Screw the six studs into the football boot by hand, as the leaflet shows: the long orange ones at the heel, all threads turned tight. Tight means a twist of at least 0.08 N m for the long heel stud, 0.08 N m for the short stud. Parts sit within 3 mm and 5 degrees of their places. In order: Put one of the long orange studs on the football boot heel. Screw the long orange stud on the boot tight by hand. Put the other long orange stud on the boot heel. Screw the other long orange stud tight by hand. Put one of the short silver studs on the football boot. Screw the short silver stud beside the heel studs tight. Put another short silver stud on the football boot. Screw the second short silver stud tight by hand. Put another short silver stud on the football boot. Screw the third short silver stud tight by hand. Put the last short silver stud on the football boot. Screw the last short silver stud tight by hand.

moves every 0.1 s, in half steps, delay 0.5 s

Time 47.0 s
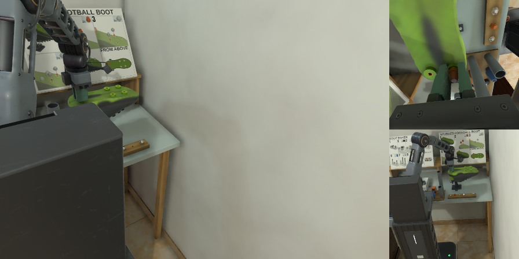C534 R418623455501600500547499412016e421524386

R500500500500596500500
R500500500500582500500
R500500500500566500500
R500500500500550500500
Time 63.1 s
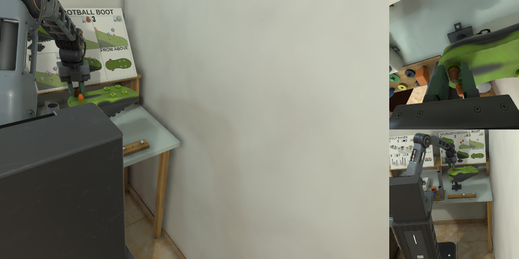C534 R412622464500600500573500568024e418527392

R500500500501388498500
R500500500501406498500
R500500500500428500486
R500498500500458500500
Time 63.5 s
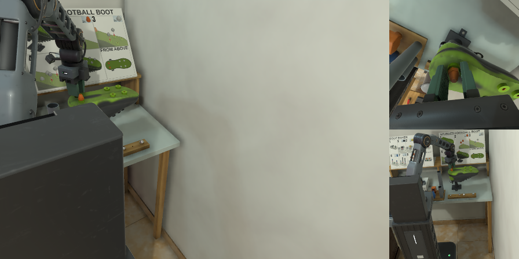C534 R412623464500600499499501600024e418527392

R500500500500484500500
hold
hold
R500500500
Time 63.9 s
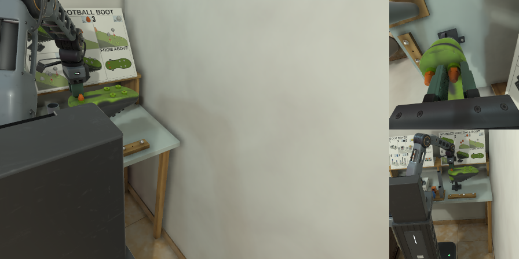C534 R412623464501600499433501574024e418527392

hold
hold
hold
R500500500500546500500
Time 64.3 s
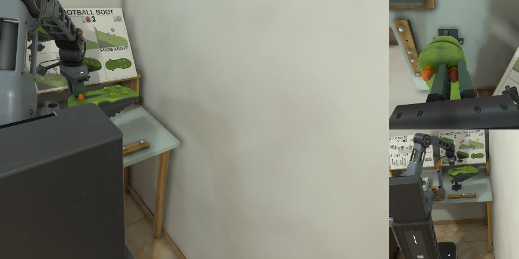C534 R412622464501600499424501565016e418527392

R500500500500592500500
R500500500500614500500
R500500500500616500500
R500500500500616500500
R500500500500616500500
R500500500500616500500
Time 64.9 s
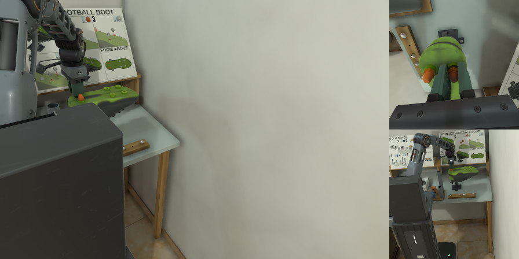C534 R412622464501600499448501585016e418527392

R500500500500616500500
R500500500500616500500
R500500500500616500500
R500500500502616501500
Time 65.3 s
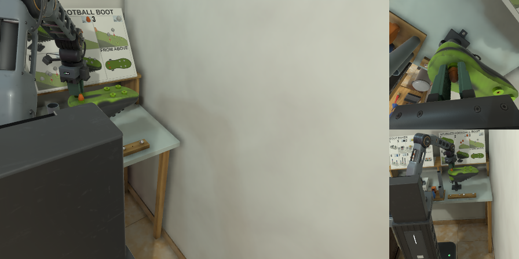C534 R412623464501600499528501596016e418527392

R500500500502616501500
R500500500500616500500
R500500500500616500500
R500500500500616500500
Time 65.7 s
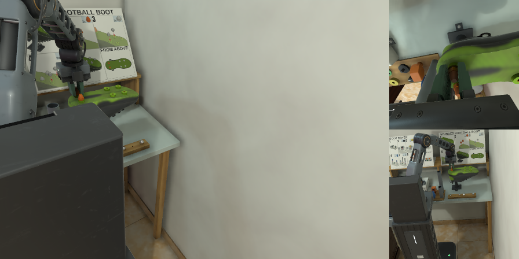C534 R412623464501600499585500553016e418527392

R500500500500616500500
R500500500500616500500
R500500500500616500500
R500500500500616500500
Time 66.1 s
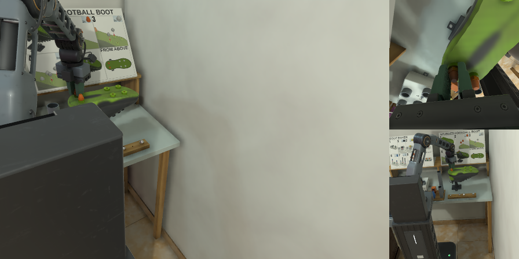C534 R412623464501600499593499463016e418527392

R500500500502616501500
R500500500502616501500
R500500500500616500500
R500500500500616500500
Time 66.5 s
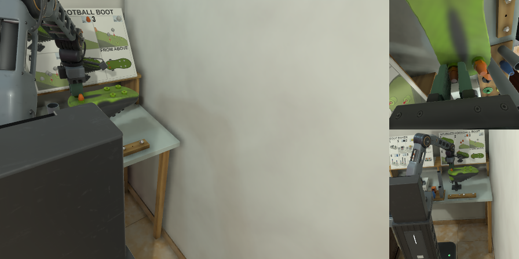C534 R412623464501600499535499406016e418528392

R500500500500614500510
R500500500500596500508
R500500500500572500500
R500500500500538500500
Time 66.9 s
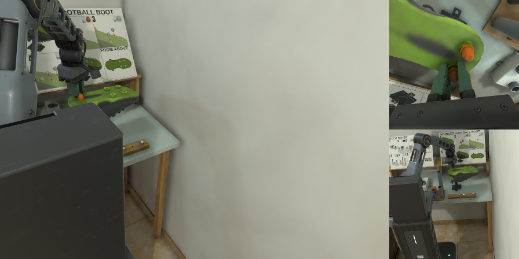C534 R412623464500600499454499411016e418527392

hold
hold
R500500500500492500500
R500500500500452500500
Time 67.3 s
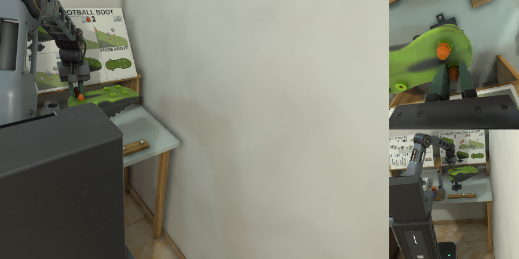C534 R412623464500600499410500456024e418527392

R500500500500410500500
R500500500500388500500
R500500500500386500500
R500500500500384500500
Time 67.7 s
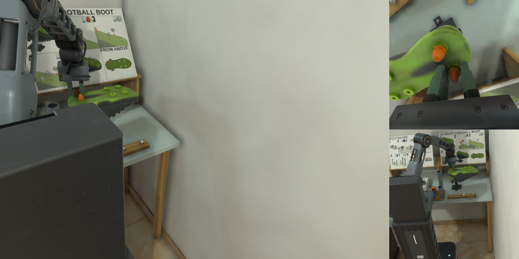C534 R412623464500600499407500464024e418527392

R500500500500384500500
R500500500500384500500
R500500500500386500500
R500500500500384500500
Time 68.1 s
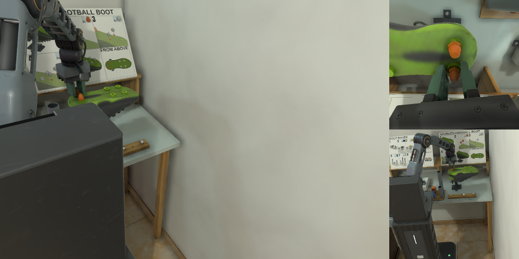C534 R412623464500600499444499417024e418527392

R500500500500384500500
R500500500500384500500
R500500500500386500500
R500500500500386500500
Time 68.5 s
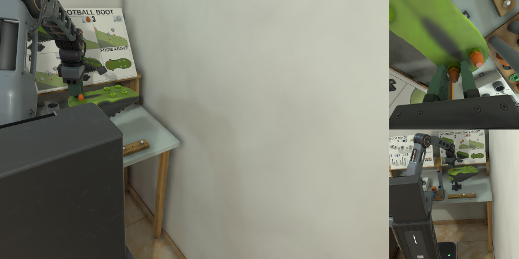C534 R412623464500600499533499406024e418527392

R500500500500384500500
R500500500500384500500
R500500500501384498500
R500500500501384498500
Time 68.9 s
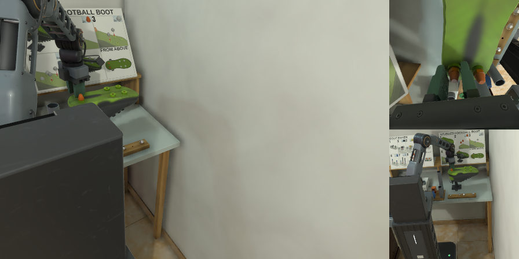C534 R412623464500600499592500461024e418527392

R500498500498384499500
R500498500498384499500
R500500500500386500500
R500502500500386500500
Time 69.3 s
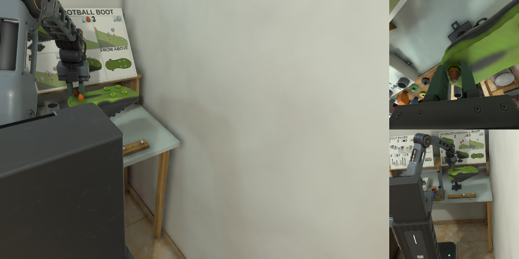C534 R412623464500600500591500542024e418527392

R500500500500384500500
R500500500500384500500
R500500500500388500500
R500500500500406500500
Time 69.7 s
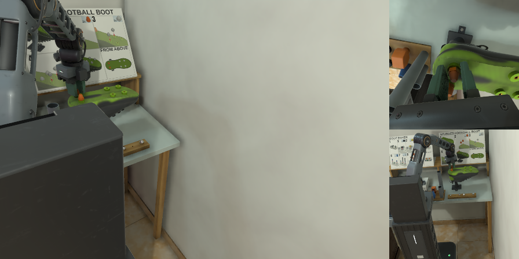C534 R412623464501600499540501592024e418528392

R500500500500428500486
R500500500500460500500
R500500500500484500500
hold
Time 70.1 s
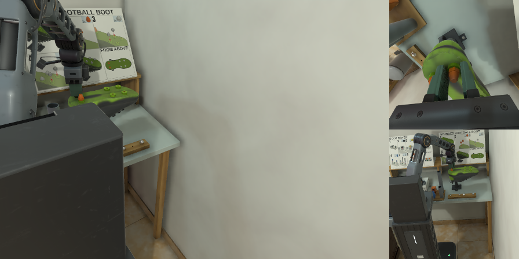C534 R412623464501600499450501587024e418527392

hold
hold
hold
R500500500500546500490
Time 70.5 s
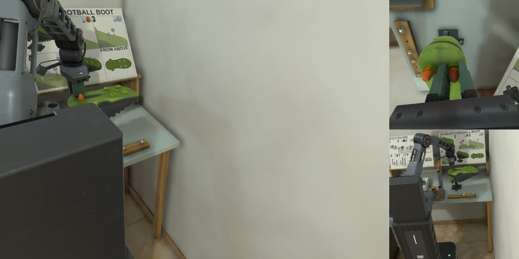C534 R412623464501600499424501565017e418528392

R500500500500592500500
R500500500500614500500
R500500500500616500500
R500500500500616500500
R500500500500616500500
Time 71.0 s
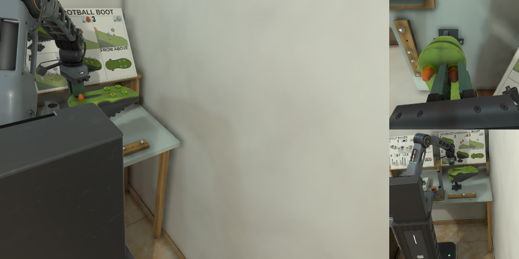C534 R412623464501600499432501573016e418528392

R500500500500616500500
R500500500500616500500
R500500500500616500500
R500502500500616500500
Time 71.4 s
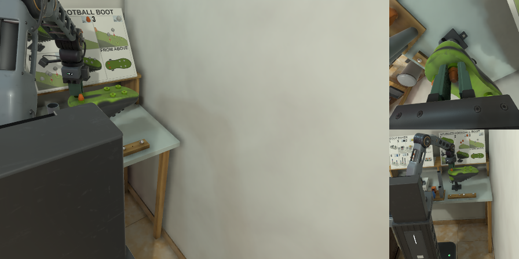C534 R412623464501600499497501600016e418528392

R500502500500616500500
R500502500500616500500
R500502500500616500500
R500502500500616500500
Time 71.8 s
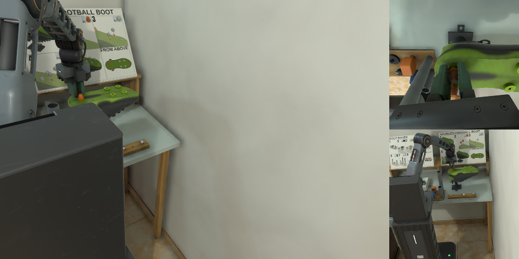C534 R412623464500600499572501569016e418528392

R500502500501616498500
R500502500501616498500
R500502500500616500500
R500502500500616500500
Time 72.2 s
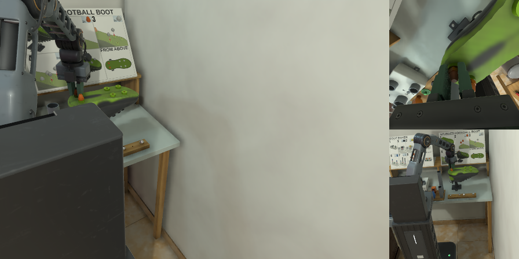C534 R412623464500600499600500493016e418528393

R500502500500616500500
R500502500500616500500
R500502500500616500500
R500502500500616500500
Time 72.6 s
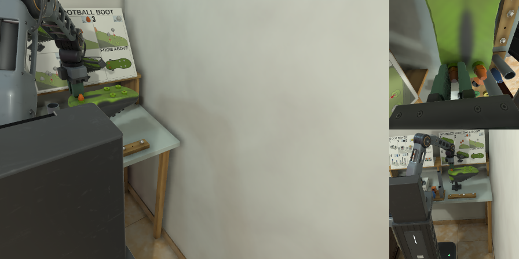C534 R412623464500600499553499415016e418528393

R500502500500616500500
R500502500500614500510
R500502500501596498509
R500502500501572498500
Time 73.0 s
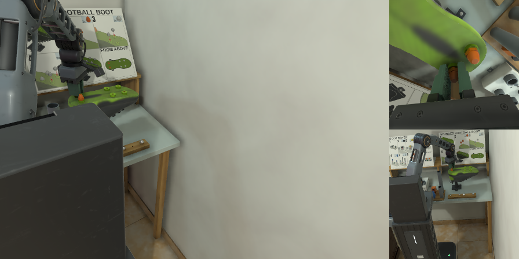C534 R412623464500600499473499404016e418528393

R500500500500538500500
hold
hold
R500500500500492500500
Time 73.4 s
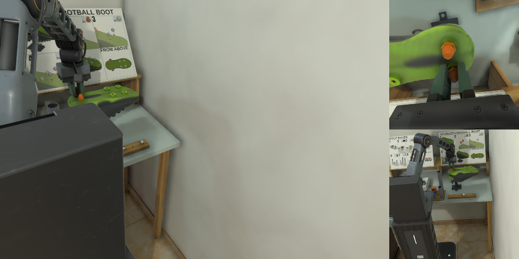C534 R412623464500600499413500451019e418528393

R500500500500452500500
R500500500500410500500
R500500500500390500500
R500500500500386500500
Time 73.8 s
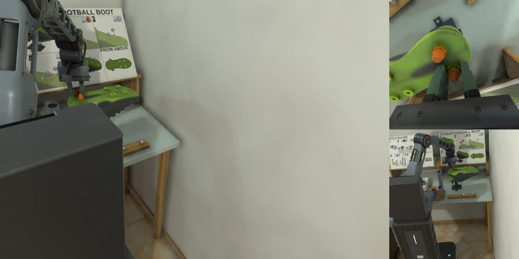C534 R412623464500600499406500466025e418528393

R500500500500384500500
R500500500500384500500
R500500500500384500500
R500498500500384500500
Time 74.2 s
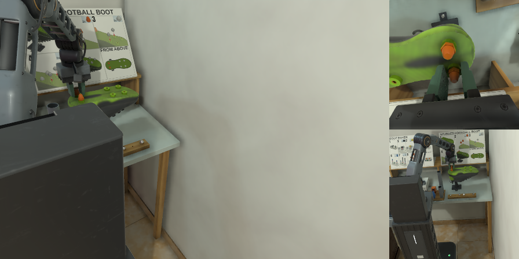C534 R412623464501600499436500424025e418528393

R500498500500384500500
R500500500500384500500
R500500500498384499500
R500500500498386499500
